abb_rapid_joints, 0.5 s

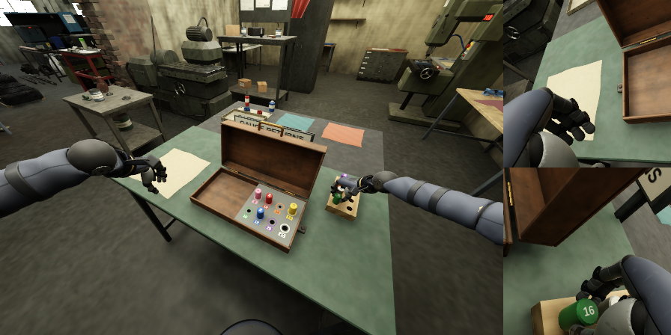R joints 73 62 -98 79 88 -29 -3, 602 -387 82, -1 0 -100, 94 34 -1, 22, tips 15 29 124, 24 67 125, 7 66 125, -10 40 63, -21 40 57. L joints 83 74 -81 123 61 -70 53, 501 302 274, 0 0 -100, -100 0 0, 34, tips 15 -22 124, 21 -72 125, 4 -71 125, -13 -73 122, -28 -74 109. Torso joints 821. Base. Head 0 42. Camera 134 0 679, 74 0 -67, 0 -100 0
T_ROB_R: MoveAbsJ [72.6,61.6,-97.8,78.5,88.2,-29.1,-3.3], vmax, fine, tool0;
T_ROB_R: g_MoveTo 22.1;
T_ROB_R: Set_thumb [15.1,29.3,124.3];
T_ROB_R: Set_index [24.1,67.2,125.0];
T_ROB_R: Set_middle [6.5,65.6,125.1];
T_ROB_R: Set_ring [-9.9,40.1,62.9];
T_ROB_R: Set_little [-21.3,39.6,56.8];
T_ROB_L: MoveAbsJ [83.1,74.3,-80.6,123.4,61.0,-69.5,53.3], vmax, fine, tool0;
T_ROB_L: g_MoveTo 34.1;
T_ROB_L: Set_thumb [14.6,-22.4,123.8];
T_ROB_L: Set_index [21.0,-71.5,125.0];
T_ROB_L: Set_middle [3.9,-71.4,125.4];
T_ROB_L: Set_ring [-12.5,-72.7,121.6];
T_ROB_L: Set_little [-27.8,-74.4,109.5];
Set_torso [820.9];
Set_base [0.0,0.0,0.0];
Set_head [0.1,42.0];

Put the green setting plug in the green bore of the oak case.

T_ROB_R: MoveAbsJ [82.3,70.5,-97.4,95.6,80.3,-39.1,8.9], vmax, fine, tool0;
T_ROB_R: g_MoveTo 7.1;
T_ROB_R: Set_thumb [17.0,49.1,118.4];
T_ROB_R: Set_index [22.1,56.8,122.4];
T_ROB_R: Set_middle [5.8,54.3,121.6];
T_ROB_R: Set_ring [-9.8,40.8,57.7];
T_ROB_R: Set_little [-21.0,40.6,53.6];
T_ROB_L: MoveAbsJ [83.0,74.4,-80.6,123.5,61.0,-69.5,53.3], vmax, fine, tool0;
T_ROB_L: Set_thumb [14.6,-22.6,124.3];
T_ROB_L: Set_middle [3.9,-71.1,124.9];
T_ROB_L: Set_ring [-12.6,-72.9,121.6];
T_ROB_L: Set_little [-27.9,-74.0,109.2];
Set_head [0.3,42.0];
